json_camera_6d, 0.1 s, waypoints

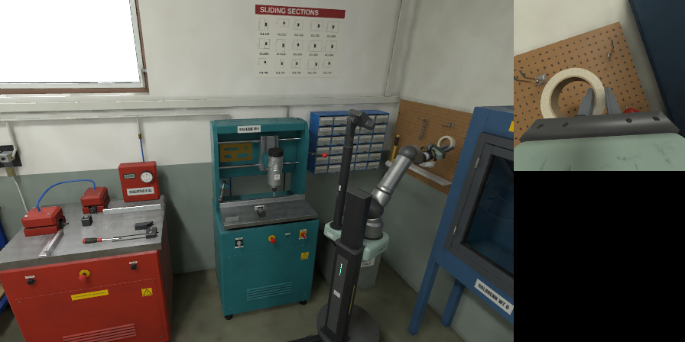R 1312 -162 1931, 93 -36 -7, 17 59 -79, 20. Base. Camera 1061, 2 -93 -38
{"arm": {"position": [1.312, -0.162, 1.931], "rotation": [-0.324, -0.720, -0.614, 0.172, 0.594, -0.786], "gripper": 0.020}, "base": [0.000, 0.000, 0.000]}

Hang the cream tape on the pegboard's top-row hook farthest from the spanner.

{"arm": {"position": [1.343, -0.180, 1.870], "rotation": [-0.390, -0.603, -0.696, 0.163, 0.698, -0.697], "gripper": 0.010}, "base": [0.000, 0.000, 0.001]}
